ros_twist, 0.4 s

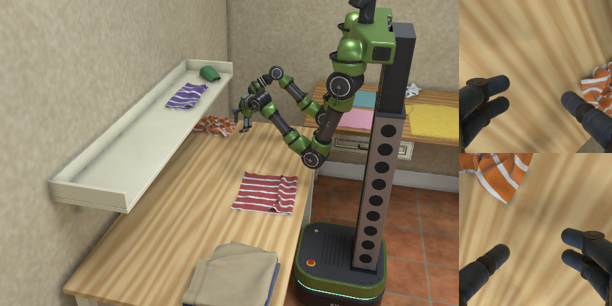R 566 -183 183, 31 7 -95, -83 -46 -30, 50, tips 0 -34 146, 12 33 147, -12 33 147. L 567 27 184, 34 -17 -93, 68 -64 36, 49, tips 0 34 145, 12 -33 146, -12 -33 147. Base. Camera 60 1904 1182, 25 -82 -51, -96 -27 -2

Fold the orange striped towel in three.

right_twist: {linear: {x: 0.013, y: -0.025, z: -0.010}, angular: {x: 0.00, y: 0.00, z: 0.00}}
right_gripper: {position: 0.054}
right_thumb: {thumb_x: 0.000, thumb_y: -0.008, thumb_z: 0.000}
right_index: {index_x: 0.000, index_y: 0.008, index_z: 0.000}
right_middle: {middle_x: 0.000, middle_y: 0.008, middle_z: 0.000}
left_twist: {linear: {x: 0.012, y: -0.029, z: -0.013}, angular: {x: 0.00, y: 0.00, z: 0.00}}
left_gripper: {position: 0.053}
left_thumb: {thumb_x: 0.000, thumb_y: 0.008, thumb_z: 0.000}
left_index: {index_x: 0.000, index_y: -0.007, index_z: 0.000}
left_middle: {middle_x: 0.000, middle_y: -0.008, middle_z: 0.000}
cmd_vel: {linear: {x: 0.000, y: 0.000}, angular: {z: 0.000}}
